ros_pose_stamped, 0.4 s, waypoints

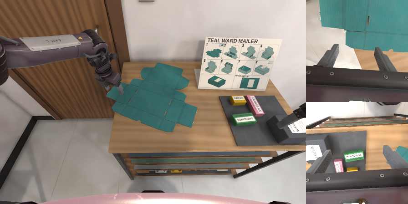R 357 -480 265, 3 8 -100, -7 99 8, 110. L 622 195 140, 8 -9 -99, -41 -91 5, 76. Base. Head 0 53. Camera 130 -2 688, 60 0 -80, 0 -100 0
right_pose: {position: {x: 0.3573, y: -0.4801, z: 0.2645}, orientation: {x: -0.034, y: 0.998, z: 0.041, w: 0.017}}
right_gripper: {position: 0.1100}
left_pose: {position: {x: 0.6220, y: 0.1955, z: 0.1399}, orientation: {x: 0.977, y: -0.206, z: 0.046, w: 0.035}}
left_gripper: {position: 0.0760}
base: {forward: 0.0000, left: 0.0000, turn_left: 0.000}
head: {pan: -0.001, tilt: 0.920}

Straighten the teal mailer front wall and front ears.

right_pose: {position: {x: 0.3762, y: -0.4222, z: 0.1837}, orientation: {x: -0.196, y: 0.967, z: 0.148, w: 0.068}}
left_pose: {position: {x: 0.6225, y: 0.1958, z: 0.1396}, orientation: {x: 0.977, y: -0.206, z: 0.047, w: 0.035}}
base: {forward: 0.0000, left: 0.0001, turn_left: 0.000}
head: {pan: -0.003, tilt: 0.918}
